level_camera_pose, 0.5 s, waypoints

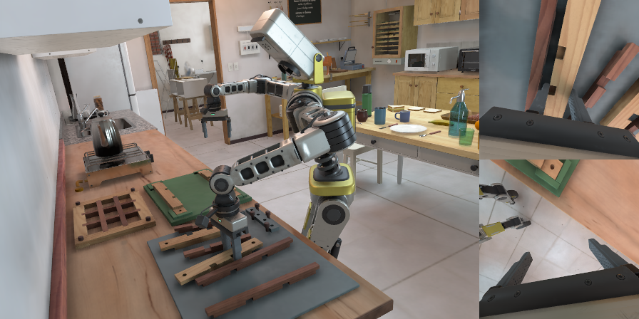R -144 394 1581, 0 100 0, -96 0 29, 110. L -70 518 784, 1 100 0, -56 1 83, 38. Base. Camera 544, -3 32 95, 100 10 0
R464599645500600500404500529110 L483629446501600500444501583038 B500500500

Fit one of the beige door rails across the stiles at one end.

L482622446501600500444501583027
